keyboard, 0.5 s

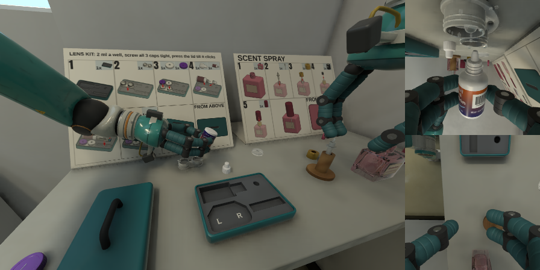R 228 86 181, 0 100 -1, -30 1 95, 32, tips 0 -25 145, 12 24 147, -12 24 147. L 3 150 283, 96 27 11, -11 0 99, 26, tips 0 22 145, 12 -21 146, -12 -21 147. Base. Head -14 26. Camera 216, 0 44 90, 100 0 0

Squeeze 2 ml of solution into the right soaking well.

L> x15
